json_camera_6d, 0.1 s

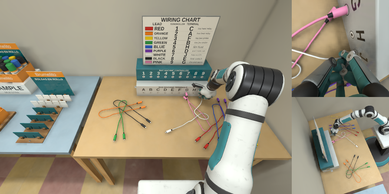R 399 5 956, 0 44 90, 95 -27 13, 8, tips 0 23 110, 10 -8 149, 3 9 148, 2 -3 127, 22 10 83. Base. Head 0 45. Camera 1557, 0 -71 -71
{"arm": {"position": [0.399, 0.005, 0.956], "rotation": [-0.301, -0.855, 0.423, 0.954, -0.271, 0.132], "gripper": 0.008, "thumb": [0.000, 0.023, 0.110], "index": [0.010, -0.008, 0.149], "middle": [0.003, 0.009, 0.148], "ring": [0.002, -0.003, 0.127], "little": [0.022, 0.010, 0.083]}, "base": [0.000, 0.000, 0.000], "head": [0.001, 0.785]}

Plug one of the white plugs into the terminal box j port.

{"arm": {"position": [0.400, -0.005, 0.960], "rotation": [-0.301, -0.857, 0.419, 0.954, -0.272, 0.130], "gripper": 0.016, "thumb": [0.000, 0.028, 0.100], "index": [0.009, 0.001, 0.148], "middle": [0.006, 0.002, 0.146], "ring": [0.007, -0.010, 0.116], "little": [0.020, 0.007, 0.093]}, "base": [0.000, 0.000, 0.000], "head": [0.001, 0.785]}
